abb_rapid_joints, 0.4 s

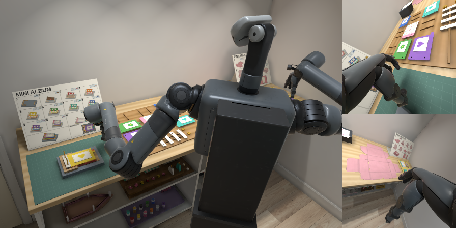R joints 27 79 -12 130 65 -82 50, 538 -282 338, 0 0 -100, 100 0 0, 96, tips 17 -13 122, 29 106 123, 6 107 125, -18 107 121. L joints -43 29 45 115 68 -65 -32, 231 604 69, -1 2 -100, -100 -6 1, 38, tips 17 -9 115, 27 -83 115, 6 -43 75, -13 -40 66. Torso joints 719. Base. Camera -700 115 847, 84 15 -52, 21 -97 7
T_ROB_R: MoveAbsJ [27.1,79.5,-12.0,129.8,64.6,-81.7,49.7], vmax, fine, tool0;
T_ROB_R: g_MoveTo 96.0;
T_ROB_R: Set_thumb [16.8,-12.7,121.9];
T_ROB_R: Set_index [29.1,106.0,123.5];
T_ROB_R: Set_middle [5.6,107.0,124.6];
T_ROB_R: Set_ring [-18.0,106.8,121.1];
T_ROB_L: MoveAbsJ [-43.1,28.6,44.8,115.5,67.7,-64.7,-31.6], vmax, fine, tool0;
T_ROB_L: g_MoveTo 37.6;
T_ROB_L: Set_thumb [16.8,-9.4,114.5];
T_ROB_L: Set_index [27.2,-83.4,115.4];
T_ROB_L: Set_middle [5.6,-43.5,74.5];
T_ROB_L: Set_ring [-13.1,-40.4,66.4];
Set_torso [718.8];
Set_base [0.0,0.0,0.0];

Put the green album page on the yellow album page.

T_ROB_R: MoveAbsJ [27.0,79.4,-12.0,129.8,64.5,-81.6,49.7], vmax, fine, tool0;
T_ROB_L: MoveAbsJ [-34.6,20.7,31.6,122.9,35.7,-63.7,-1.0], vmax, fine, tool0;
T_ROB_L: g_MoveTo 37.5;
T_ROB_L: Set_thumb [17.0,-9.5,114.0];
T_ROB_L: Set_index [27.0,-83.4,115.4];
T_ROB_L: Set_ring [-13.2,-40.4,66.5];
Set_torso [719.7];
